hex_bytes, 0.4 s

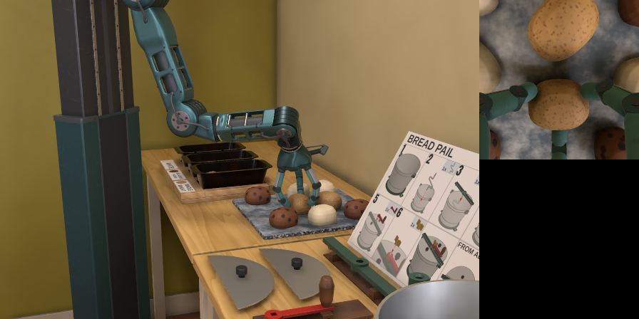R 156 482 1463, 14 99 1, -18 4 -98, 56, tips 0 -37 152, 31 18 152, -31 18 152. Base. Camera 529, 0 24 97, 100 1 0

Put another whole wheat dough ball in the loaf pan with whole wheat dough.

82E7F26AD800800800BC2800800800800800800800800800800800800
